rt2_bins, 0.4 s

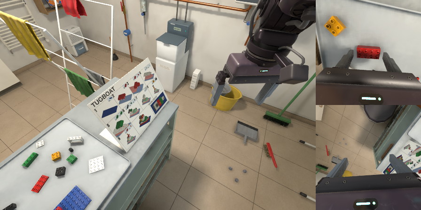R 387 -216 424, 0 0 -100, 0 100 0, 110. L 224 676 41, 0 0 -100, 87 -49 0, 77. Base. Camera 132 -1 700, 66 -3 -75, -4 -100 0

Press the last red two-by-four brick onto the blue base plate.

0 128 128 128 128 128 128 0 128 128 116 128 128 128 75 128 128 128
